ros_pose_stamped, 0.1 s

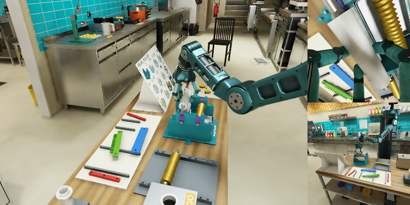R 299 -540 156, 0 0 -100, -8 100 0, 38, tips 0 -24 150, 30 17 153, -20 12 150. Base. Camera 554 308 603, -13 -88 -47, -99 16 -3
pose: {position: {x: 0.2987, y: -0.5401, z: 0.1559}, orientation: {x: -0.040, y: 0.999, z: 0.000, w: 0.000}}
gripper: {position: 0.0377}
thumb: {thumb_x: 0.0000, thumb_y: -0.0239, thumb_z: 0.1500}
index: {index_x: 0.0295, index_y: 0.0170, index_z: 0.1529}
middle: {middle_x: -0.0203, middle_y: 0.0117, middle_z: 0.1500}
base: {forward: 0.0000, left: 0.0000, turn_left: 0.000}

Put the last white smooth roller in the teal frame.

pose: {position: {x: 0.2988, y: -0.5403, z: 0.1522}, orientation: {x: -0.044, y: 0.999, z: 0.000, w: 0.000}}
gripper: {position: 0.0232}
thumb: {thumb_x: 0.0000, thumb_y: -0.0164, thumb_z: 0.1464}
index: {index_x: 0.0067, index_y: 0.0036, index_z: 0.1434}
middle: {middle_x: -0.0083, middle_y: 0.0044, middle_z: 0.1444}
base: {forward: 0.0002, left: 0.0000, turn_left: 0.000}
